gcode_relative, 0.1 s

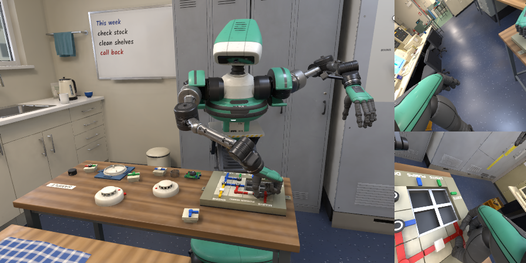R 568 24 824, 5 2 -100, -39 92 0, 4, tips 18 32 106, 18 59 108, 7 44 66, -10 42 59, -22 40 53. L 374 401 1035, 0 1 -100, -100 1 0, 96, tips 15 12 123, 21 -106 124, 4 -106 125, -13 -107 122, -28 -104 102. Base. Camera 1335 -193 1287, -96 -1 -28, 0 100 -3

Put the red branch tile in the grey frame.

T1 G91 G1 X0.0 Y0.0 Z0.0 A0.0 B0.0 C0.0 S4.2
T1 M100 (thumb) 0.4 -2.4 1.1
T1 M100 (index) -0.7 2.4 0.6
T1 M100 (middle) 0.0 -0.2 1.6
T1 M100 (ring) 0.0 0.0 1.8
T1 M100 (little) -0.5 -0.3 1.3
